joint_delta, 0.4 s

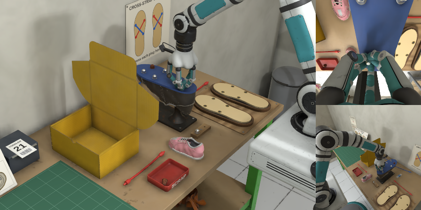R joints 2 25 106 0 49 142, 577 -14 1007, 0 1 -100, -81 -59 -1, 10, tips 0 -13 146, 11 -7 145, 12 5 144, 0 13 145, -13 3 146. Torso joints 722. Base. Camera -311 1224 1906, 52 -65 -55, -77 -64 3

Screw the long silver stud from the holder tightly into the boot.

R500499501498500749490t500513492i490516491m481498492r496477490l523488489
